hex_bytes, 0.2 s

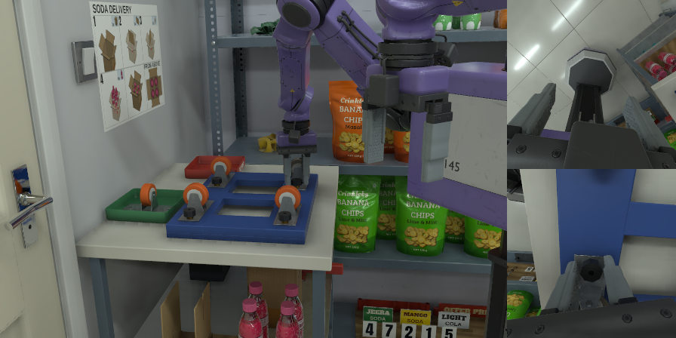R 96 390 1222, 0 100 0, -100 0 -6, 34. L 186 183 634, 0 100 0, -48 0 88, 94. Base. Camera 447, -1 28 96, 100 3 0

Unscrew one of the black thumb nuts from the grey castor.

8008008007FB807D5CA38800800800800800800000800800800
